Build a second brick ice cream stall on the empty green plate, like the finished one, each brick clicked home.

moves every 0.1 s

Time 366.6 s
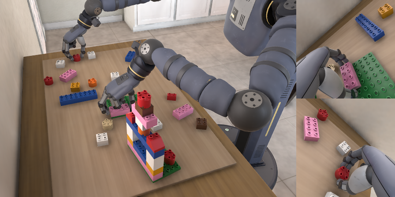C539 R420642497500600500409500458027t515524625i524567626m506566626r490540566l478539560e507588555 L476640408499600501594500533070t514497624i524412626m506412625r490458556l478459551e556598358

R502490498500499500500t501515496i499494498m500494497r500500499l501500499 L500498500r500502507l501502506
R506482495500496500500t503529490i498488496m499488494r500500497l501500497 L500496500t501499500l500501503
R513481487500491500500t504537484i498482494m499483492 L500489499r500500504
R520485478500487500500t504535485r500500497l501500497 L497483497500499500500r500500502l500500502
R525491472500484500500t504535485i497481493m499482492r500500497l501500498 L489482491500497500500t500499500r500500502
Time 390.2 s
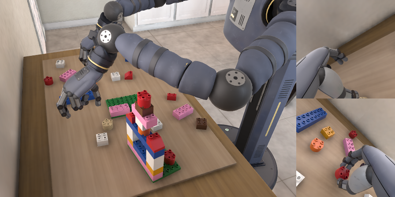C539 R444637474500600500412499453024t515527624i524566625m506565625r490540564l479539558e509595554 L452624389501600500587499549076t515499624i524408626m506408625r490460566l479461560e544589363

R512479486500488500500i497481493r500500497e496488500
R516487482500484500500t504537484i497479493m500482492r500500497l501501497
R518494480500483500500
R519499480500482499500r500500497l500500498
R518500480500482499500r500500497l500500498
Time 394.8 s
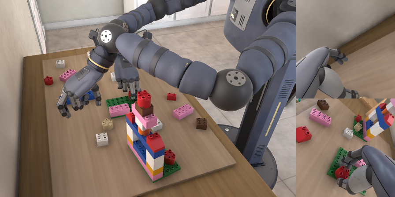C539 R486641428501600499532499405023t515527624i525565625m507565625r490543556l478542551e507598522 L453624389501600500587500549075t515499624i524409626m506408625r490460566l479461560e544589363

R500500500t501500500i500499500m500499500 L514489505500508500500t500488500i500511500m500512500
R500499500t500498500i500501500m500501500 L523483508500512500500t500489500i500511500m500512500
R500499500t500498500i500503500m500503500 L529478511500515500500t500490500i500504500m500505500
Rt500498500i500504500m500504500 L533475512500517500500t500497500i500505500m500505500
Rt500494500i499508500m500508500r500499502l500499501 L535474513500518500500t500498500m500503500
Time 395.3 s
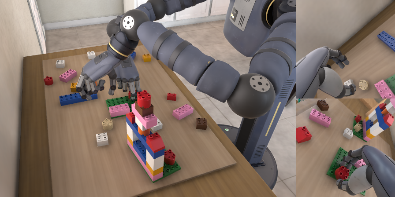C539 R486640428501600499532499405031t515523625i526569626m506569625r490543556l478541551e506598522 L467613394500600499597500525048t515485625i524421626m506422625r490460566l479461560e553586355

R500498500t500492500i499508500m500508500r500496503l500498505 L535474513501518499500t500499500i500502500
R501496500t500495500i499506500m500506500r500499505l500499504 L535474512501518499500t500488498i499506499m500506499r500500498l500499498e520488484
R501489501500501500500r500499503l501498504 L534474512500519499500t500498500i500502500m500502500r500501500l500499500e518486486
R501484504500503500500i499501500r500501505l501499504 L534474513500519500500i501500500m500499500r500500501
R502486508500508500500l501500504 L535474513501518500500i501498500r500500501
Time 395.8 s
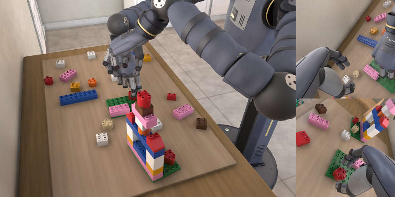C539 R486636429501600499530499405044t515517625i524576626m507576625r490541561l479539556e506596524 L484601401500600499600500494040t515480624i524425625m506426625r490460566l478461559e563581348

R502491512500512500500r500501503e497495522 L535474513501518499500
R503495515500516500500r500500502l500500502 L534475513500518499500
R504496516500517500500 L534475513500518499500
R504497517500518500500 L533475512500518499500
R504497517500518500500r500499501 L530477511501517500500
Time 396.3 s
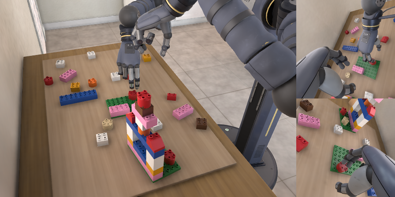C539 R488633438500600499499499400044t515517625i524576626m507576625r490541565l478539560e505595537 L504586408500600499591500459044t515482625i524424625m506424625r490460566l478460559e570576344

R504497517500518499500 L524482509501513500500
R504497517500518499500 L516488506500508499500
R504497517501518500500 L508494503500504499500
R504497517501518500500
R503497517500519500500 L500499500
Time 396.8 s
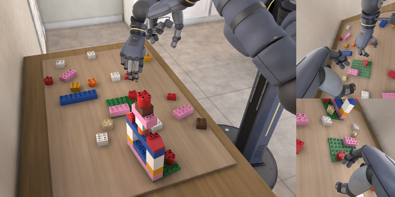C539 R490631447500600499465499406044t515517625i524576626m507576625r490540566l478539560e507595548 L510582411500600500586500449044t515482625i524424625m506424625r490460566l478460559e571574343

R503496517500519500500
R504496517501518500500
R504497517501518499500
R504498517500518499500e503498510
R504497517500518500500
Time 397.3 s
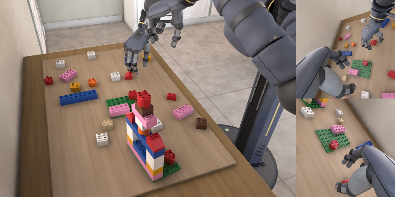C539 R491629456500600499436499423044t515517625i524576626m507576625r490540566l478539560e509595555 L509582411500600500586500449044t515482625i524424625m506424625r490460566l478460559e571574343

R504497517501518500500
R504497518501518500500
R504497517501518500500
R504497517501518500500
R504497517500518500500
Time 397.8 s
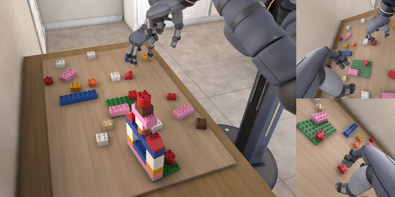C539 R493628466500600500414500449044t515517625i524576626m507576625r490540566l478539560e510596558 L509582411500600500586500449044t515482625i524424625m506424625r490460566l478460559e571574343

R504497517500518500500
R504497517501518500500
R504496517501518500500
R504496517501518500500
R504497517500518500500e499498499
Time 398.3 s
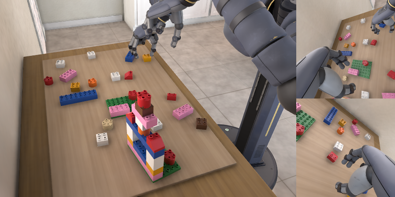C539 R495626475500600500402500481044t515517625i524576626m507576625r490540566l478539560e511597558 L509582411500600500586500449044t515482625i524424625m506424625r490460566l478460559e571574343

R504497516500518500500e497492500
R504497517501518500500e495487500
R504497516501517500500e495485500
R503497514501515499500e495485501
R502498511500512499500e497488501
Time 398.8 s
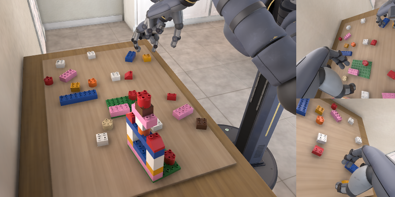C539 R497624483500600500401500512044t515517625i524576626m507576625r490540566l478539560e509591559 L509582411500600500586500449044t515482625i524424625m506424625r490460566l478460559e571574343

R502499508500509500500e498492500
R501499505
hold
hold
hold
B500500504
